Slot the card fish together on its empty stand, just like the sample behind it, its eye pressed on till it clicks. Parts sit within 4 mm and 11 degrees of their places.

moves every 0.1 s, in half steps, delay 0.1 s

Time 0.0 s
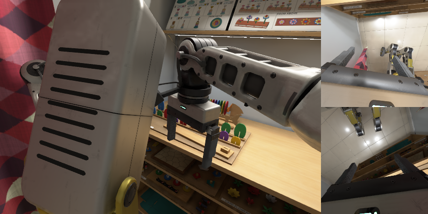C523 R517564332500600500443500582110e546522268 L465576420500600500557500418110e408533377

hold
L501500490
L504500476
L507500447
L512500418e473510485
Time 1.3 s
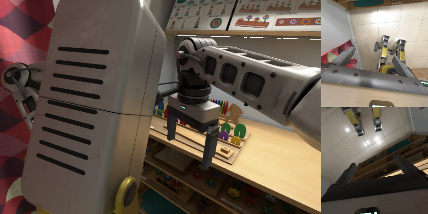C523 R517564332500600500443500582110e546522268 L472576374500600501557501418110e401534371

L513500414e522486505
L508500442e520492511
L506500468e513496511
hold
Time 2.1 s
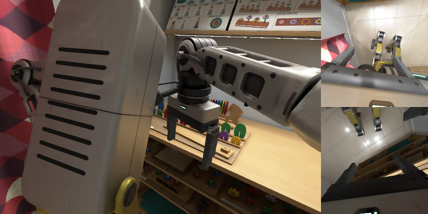C523 R517564333500600500443500582110e545522268 L475576354500600501557500418110e406531373

R500478500e500476500 L500478500e500476500
R500468500e500466500 L500468500e499466502
R500460500e500462500 L500458500e500460500
R500450500e497458501 L500450500e501456498
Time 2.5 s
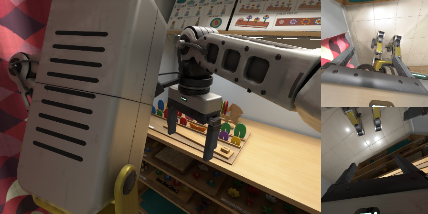C523 R517558332500600500443500582110e545518268 L475570354500600500557500418110e406527373

R500448500e497458501 L501448498e501456498
R500454500e497458501 L500454500e501458498
R500460500e500460500 L500460500e500460500
R500464500e500460500 L500464500e499460502
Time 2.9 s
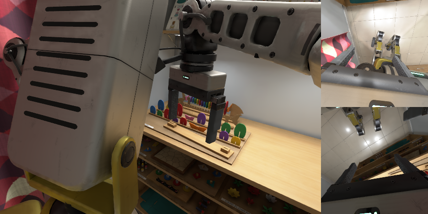C523 R517547332500600500443500582110e545509268 L475560354500600500557500418110e406517372

R500462500e500460500 L500462500e500460500
R500462500e500460500 L500462500e500460500
R500460500e500460500 L500460500e500460500
R500458500e500460500 L500458500e500460500
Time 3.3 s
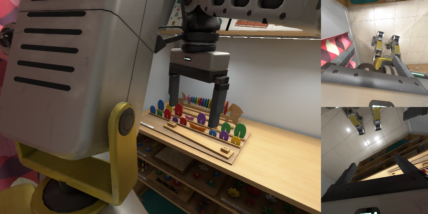C523 R517539333500600500443500582110e545500268 L475551354500600500557500418110e406509372

R500460500e500460500 L500460500e500460500
R500462500e500460500 L500462500e500460500
R500460500e500460500 L500460500e500460500
R500460500e500460500 L500460500e500460500
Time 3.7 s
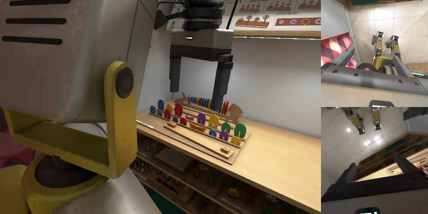C523 R517531333500600500443500582110e545491268 L475543354500600500557500418110e406500372

R500462500e502460501 L500462500e500460500
R500460500e500460500 L500460500e500460500
R500462500e500460500 L500462500e500460500
R500460500e500460500 L500460500e500460500
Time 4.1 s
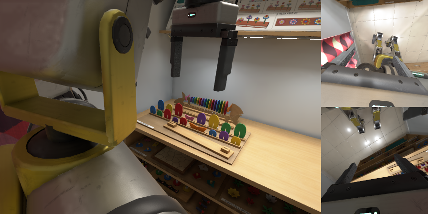C523 R517521333500600500443500582110e545482268 L475533354500600500557500418110e406491372

R500462500e502460501 L500462500e499460502
R500470500e504460499 L500470500e501462504
R500482500e503472499 L500482500e501472504
Le500488500
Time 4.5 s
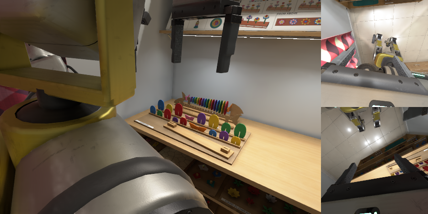C523 R517514332500600500443500582110e545473268 L475526354501600500557500418110e406482373

hold
hold
hold
hold
B500500502
